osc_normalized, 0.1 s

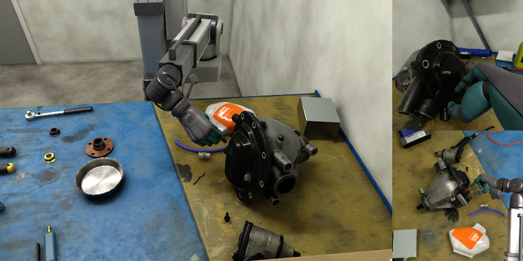R 36 -687 1063, 68 11 -73, 24 -97 8, 9, tips 15 28 122, 15 67 123, 6 36 87, -9 31 79, -18 32 70. Camera -97 -1334 1703, 6 73 -69, 100 -8 0

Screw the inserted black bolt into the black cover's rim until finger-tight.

[-0.007, -0.001, -0.001, 0.112, -0.018, -0.019, 0.81, 0.000, 0.000, 0.000, 0.000, 0.000, 0.000, 0.000, 0.000, 0.000, 0.000, 0.000, 0.000, 0.000, 0.000, 0.000]
